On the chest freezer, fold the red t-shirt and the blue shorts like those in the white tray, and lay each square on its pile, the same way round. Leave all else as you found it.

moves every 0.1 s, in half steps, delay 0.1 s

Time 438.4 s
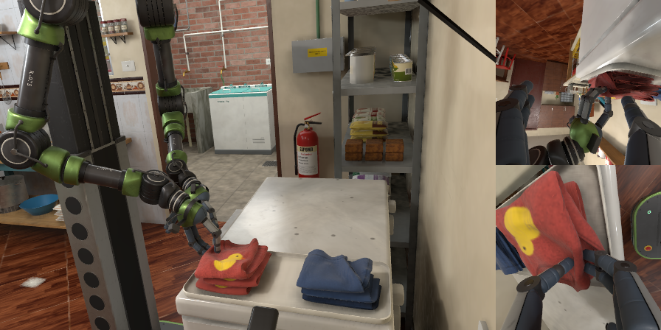C518 R465631485541591487420542544010t500486646i512512647m488514647e352550491 L447627516496547412600500495126t500575645i512426647m488426647e419551635

R505492497t500505500i500494500m500494500
R505492497t500505500i500494500m500494500
R505494495t500506499i500493499m500494499
R505494497t500507499i500492499m500493499
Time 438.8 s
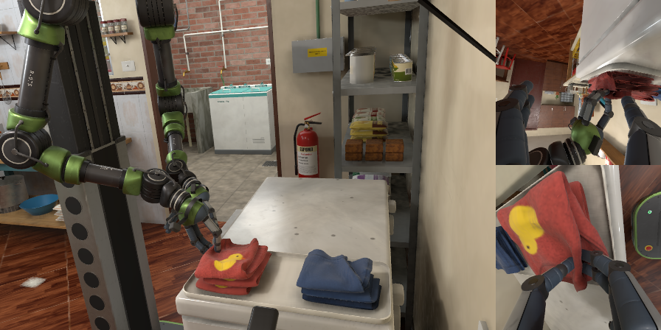C518 R466630484541591487420542544002t500489646i512508648m488509648e352550492 L447627516496547412600500495126t500575645i512426647m488426647e419551635

Rt500502499m500492499
Ri500496499
R500500500t500507497i500494497m500495497
Rt500511496i500492496m500494497
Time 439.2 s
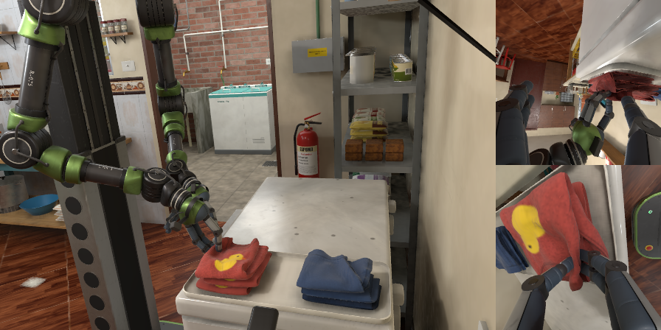C518 R467629484541590487421542544000t500488647i512506648m488506648e352550492 L447627516496547412600500495126t500575645i512426647m488426647e419551635

Rt500515494i500490495m500492495
Ri500489495
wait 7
R500498500
R500496500
R500492500499500502500
R501488498501500502500
R501482498503500503500
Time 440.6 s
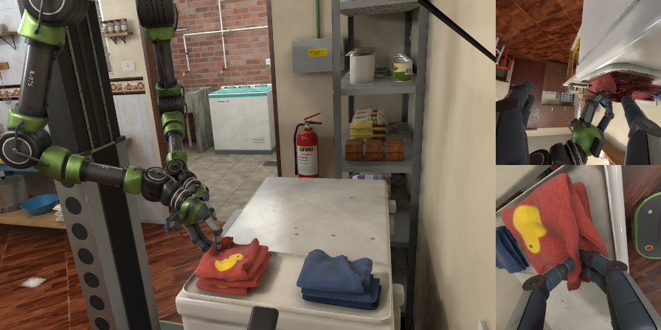C518 R467629484540591487420542544000t500490647i512505648m488506647e352550492 L447627516496547412600500495126t500575645i512426647m488426647e419551635

R503480497
R503478497503500503500
R504478495503498503500
R504476495505498504500
